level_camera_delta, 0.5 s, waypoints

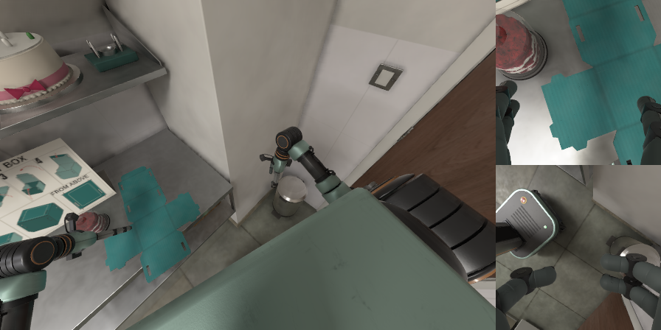R 114 645 390, -13 99 -10, 11 12 99, 42, tips 0 -30 130, 12 29 131, -12 29 131. L -503 610 144, -12 90 41, 97 2 24, 126, tips 0 75 146, 12 -74 147, -12 -74 147. Base. Camera 725, 0 81 59, 100 0 0

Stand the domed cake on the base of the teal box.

R444501481485563498501t500500500i500500500m500500500 L407488533501449498500t500500500m500501500 B500500500
